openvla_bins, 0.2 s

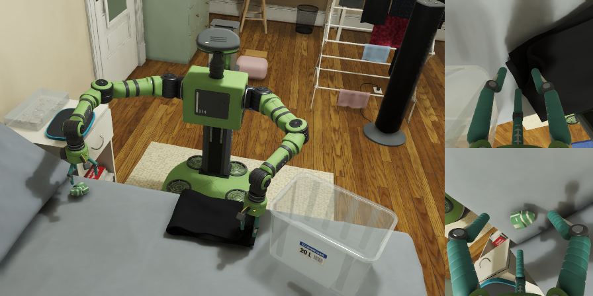R -574 113 1662, -6 81 58, -35 53 -77, 102. L 108 307 1553, -11 87 49, -98 -17 9, 50. Camera 1222, 6 -81 -58

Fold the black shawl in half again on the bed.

128 128 128 128 128 128 255 125 137 135 136 129 127 126
